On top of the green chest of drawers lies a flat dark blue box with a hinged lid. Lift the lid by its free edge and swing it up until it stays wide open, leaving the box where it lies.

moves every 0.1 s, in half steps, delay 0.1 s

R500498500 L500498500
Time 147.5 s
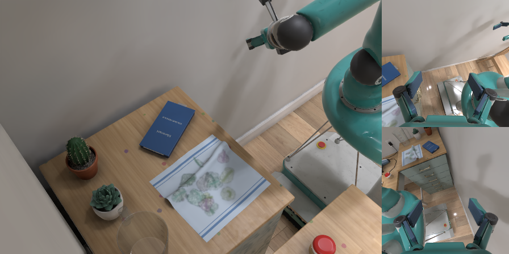C553 R606686552437564457458519589096e700620543 L546671452495565576592473529096e612614436

L498506498496504504500
L492520496493508512500
L486538495489514521500
L482552493484520529500
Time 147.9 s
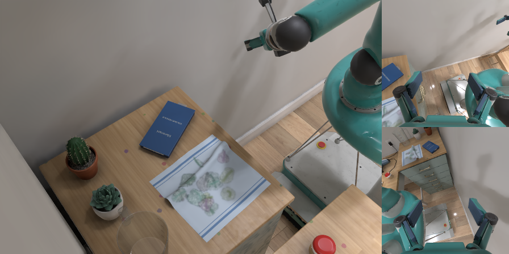C553 R606686552437564457458519589096e700620543 L545675452494568574594480526096e612614435

L479566491476526537500
L475576491470532544500
L475580489467534548500
L475580489465534548495
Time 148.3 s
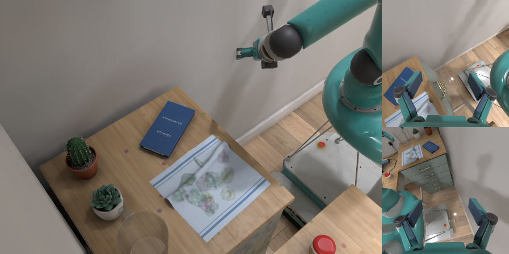C553 R606686552437564457458519589096e700620543 L540690450488577562599511506096e609615434

L475576489463534548500
L473572492463534546484
L472568494463534546500
L470566496460536544474
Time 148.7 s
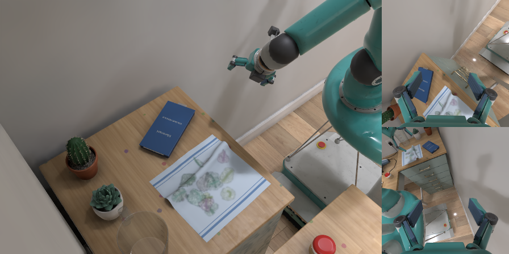C553 R606686552437564457458519589096e700620543 L534707448473585545587541474096e608615432

L468564496458536542500
L464560498456534539464
L462554498452534533500
L462548500448534529476
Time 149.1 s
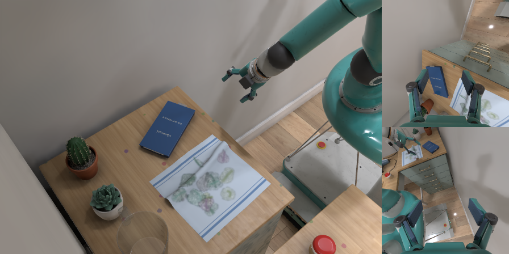C553 R606686552437564457458519589096e700620543 L527721448458586528561550439066e601617430

L466532502457528523500
L478516501471518512500
L486506501480510505500
Re500500500 L490502501482508503500e486504503
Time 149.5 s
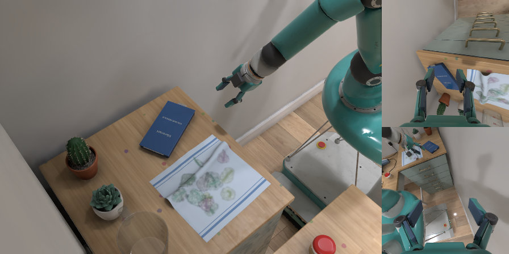C553 R606686552437564457458519589096e700620543 L521728448450586512542537417049e592620430

L488502503484508503500
L490504503482510503500
L488498503482510503500
L482502505474514503490
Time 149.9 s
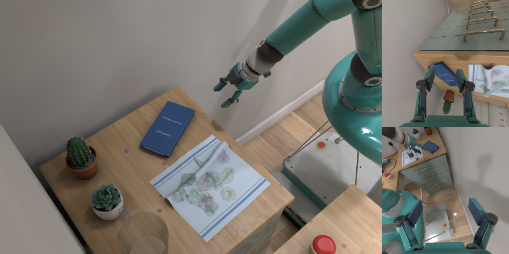C553 R606686552437564457458519589096e700620543 L518729448449586504536526410049e589621431

L472500508458522504500
L465494512444528503480
L463486516438530500500
L465482518438528496489
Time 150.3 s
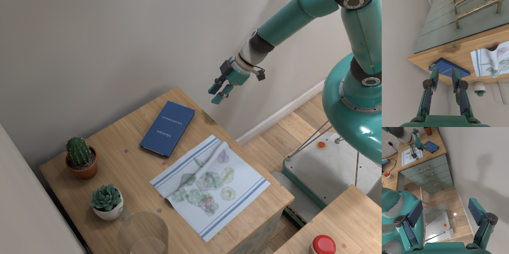C553 R606686552437564457458519589096e700620543 L512729450446583485519495402028e583623434

L463480520438526494500
L459484522435526492495
L455494525435526490500
L451510527437526488500
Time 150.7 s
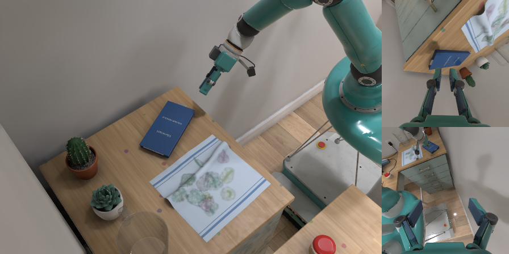C553 R606686552437564457458519589096e700620543 L504726455445573459499450413018e572629444

L449528527439524485500
L451540527443522485500
L459546524449520487500
L471544520459516488500
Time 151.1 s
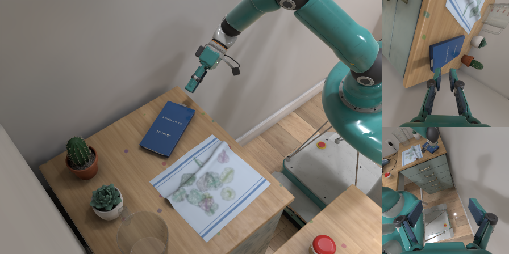C553 R606686552437564457458519589096e700620543 L493733461444557440478420444018e558642459

L481536513471510492500
L488524507482506495500
L494514504490504497500
L498504502496504498500
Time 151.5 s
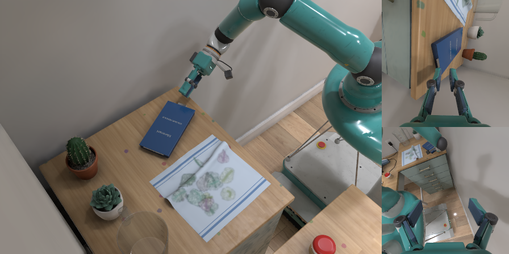C553 R606686552437564457458519589096e700620543 L489740464443548433470412463018e551655468

L502500500498502500500
hold
hold
hold
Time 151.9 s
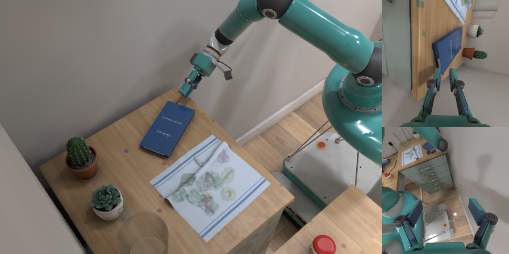C553 R606686552437564457458519589096e700620543 L489741464442547433469412465018e551657468

hold
L500496498
L500494498
hold
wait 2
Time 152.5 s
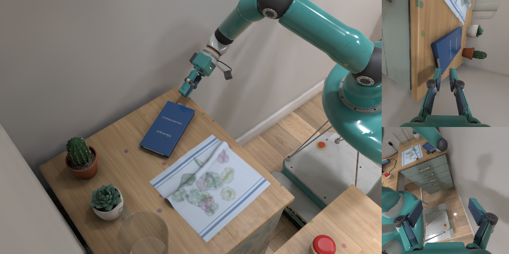C553 R606686552437564457458519589096e700620543 L489740464442547433469412465018e551656468

L502518492500494500500
L501536484500490500500
L499536480500492500500
L495520478
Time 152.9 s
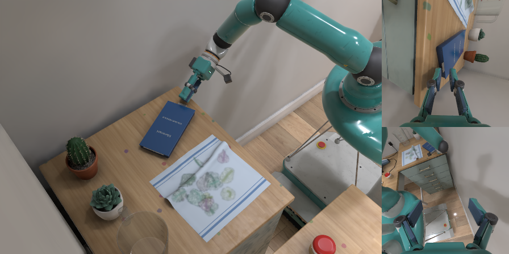C553 R606686552437564457458519589096e700620543 L489745462445547431471412463018e549660469

L491508477
L489500475500500500482
L493500484
L500500496
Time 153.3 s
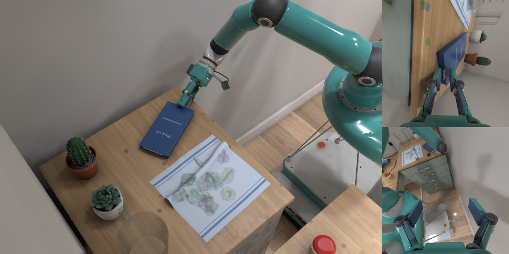C553 R606686552437564457458519589096e700620543 L487748457446547430471412463015e547662467

hold
hold
hold
hold
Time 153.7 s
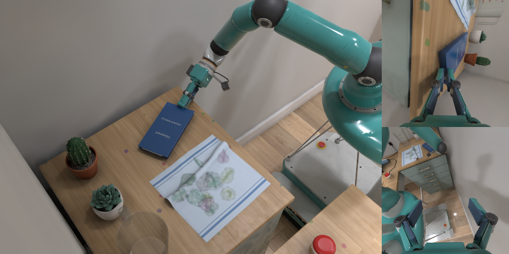C553 R606686552437564457458519589096e700620543 L487748457445546430472411464006e547662466

hold
L516500495502508498500
L529500490502518498500
L537498482502522498500
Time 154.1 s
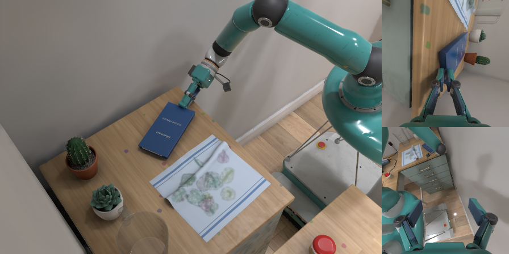C553 R606686552437564456458519589096e700620544 L490748456441545434470411466005e548660465

L537498476502522498500
L533500478502520496500
L527500484502516496500
L517498489502510496500
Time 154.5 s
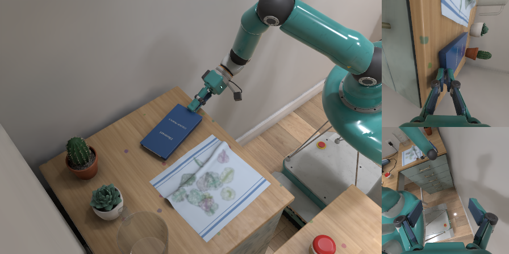C553 R606686552437564456458519589096e700620544 L497748452432546443465411470005e549656460

L510498493
hold
L502500498502500498500
hold
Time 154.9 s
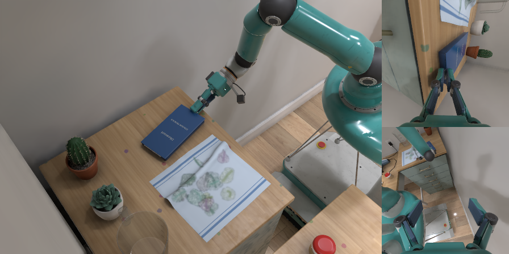C553 R606686552437564457458519589096e700620544 L498748451430546445464411471005e550654458

hold
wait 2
L500498500500500498510
L500498500500500498508
hold
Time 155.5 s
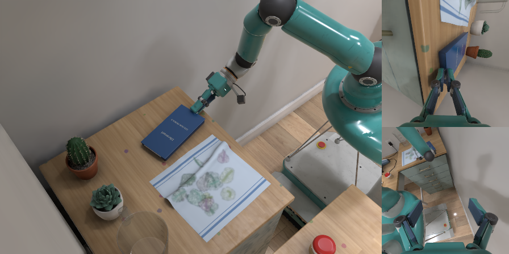C553 R606686552437564457458519589096e700620543 L498748451430546445464411472005e550654458

hold
L500496498
hold
hold
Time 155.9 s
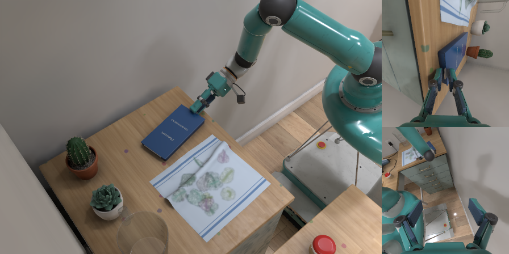C553 R606686552437564457458519589096e700620543 L498748451430547445463412471014e550654458

hold
L500494504500486500503
L503490510500474500504
L503490514500468500500
L503492512500470500500
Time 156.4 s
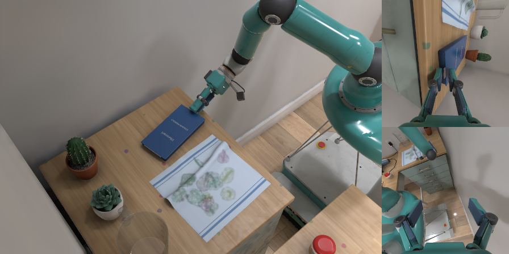C553 R606686552437564457458519589096e700620543 L498747452436547439466412468017e550654461

L496500500500482500500
L489508489
L487508479
L485502479500500500482
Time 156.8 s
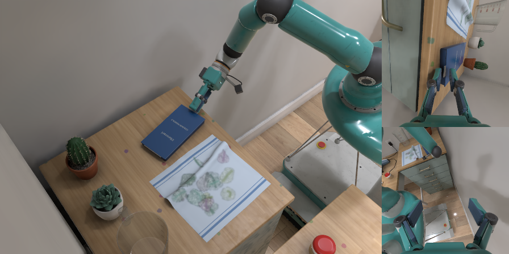C553 R606686552437564457458519589096e700620543 L497747453445547431471412464018e549657464

L489500485
L498502496
hold
hold
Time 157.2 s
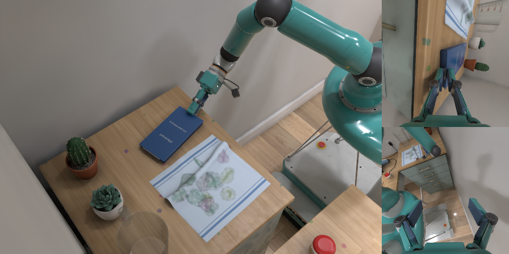C553 R606686552437564457458519589096e700620543 L495748450445546430471411464007e548658462

hold
L510498495502508500500
L518496491502516500500
L519496487502528498500
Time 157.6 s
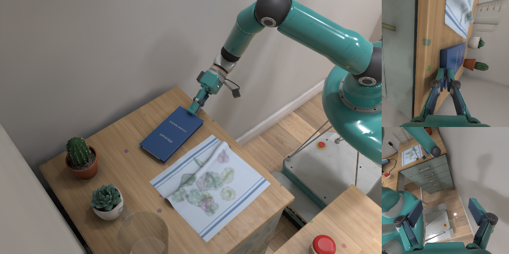C553 R606686552437564457458519589096e700620543 L496748450444546431471411465006e548658462

L519496483502534498500
L519498483502538498500
L517498481502538498500
L515500479502538498500
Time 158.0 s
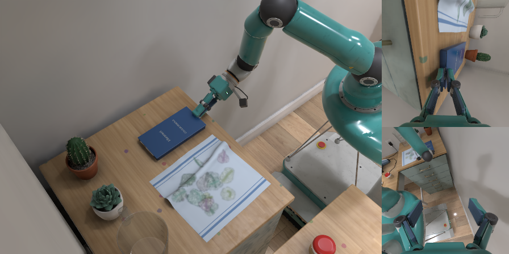C553 R606686552437564456458519589096e700620544 L500748447429546447463411473006e550653455

L513500477500538498500
L509500477500538498500
L507498478500538496500
L505498478500538496500
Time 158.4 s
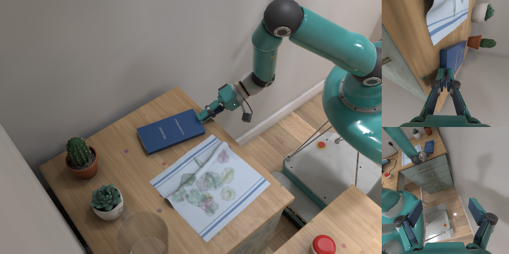C553 R606686552437564456458519589096e700620544 L503748442417546469457411484005e551651443

L503498478500540498500
L499498476500540498500
L497498474500540498500
L495498476500540498500
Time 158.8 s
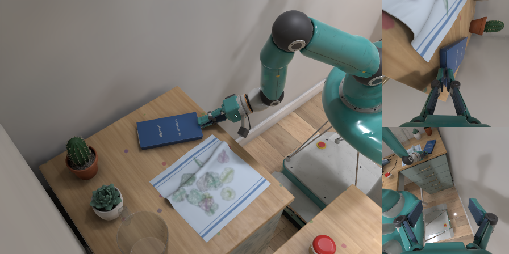C553 R606686552437564456458519589096e700620544 L503748437412546494454411497005e555650428

L493498476500540498500
L489498477500538498500
L487498477500538498500
L485498479498540498500
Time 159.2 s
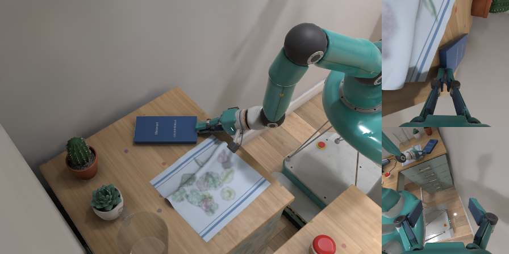C553 R606686552437564456458519589096e700620544 L502748431413546519455411509005e560649416

L485498479498540498500
L481500479498538500500
L479498481498538500500
L477498483498540498500
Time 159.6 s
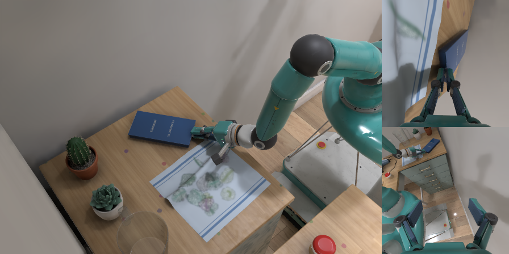C553 R606686552437564457458519589096e700620544 L498748426422546543460411522005e562652409

L475498483498540498500
L471500486500538498500
L471500488500538498500
L475498491498532500500
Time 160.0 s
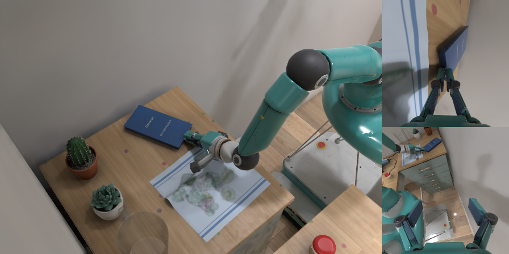C553 R606686552437564457458519589096e700620544 L492748423438546563467411533004e560659405

L480498493498524500500
L486498497498516500500
L492498498498510500500
hold
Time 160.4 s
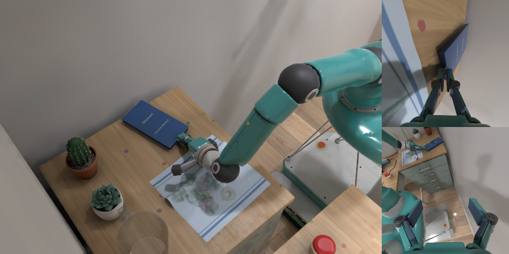C553 R606686552437564457458519589096e700620543 L488748421451546574474411538004e557667403

hold
hold
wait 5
L500498502498500498512
hold
